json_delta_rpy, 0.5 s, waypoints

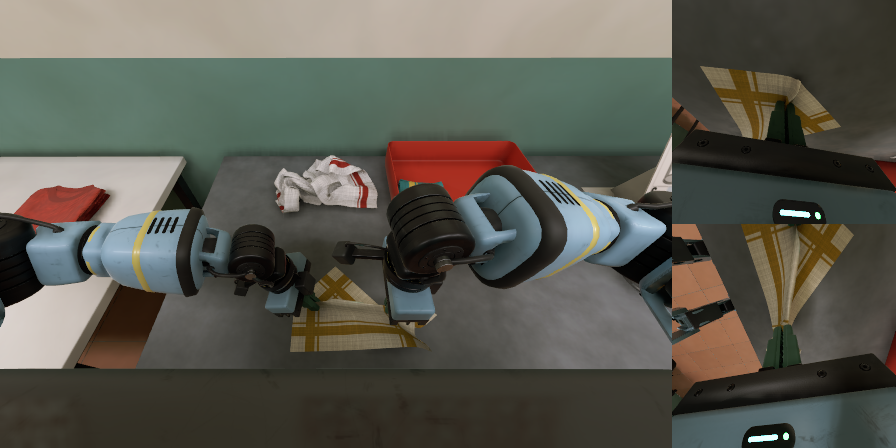R 319 -92 143, 0 0 -100, 100 0 0, 1. L 369 49 17, -5 -41 -91, 99 -14 0, 2. Base. Head 0 52. Camera 160 0 563, 62 0 -79, 0 -100 0

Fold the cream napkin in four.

{"right": {"grip": 0.00}, "left": {"position": {"x": -9.1, "y": 10.1, "z": 21.8}, "rotation": {"roll": 1.9, "pitch": -0.7, "yaw": 1.5}, "grip": 0.00}}
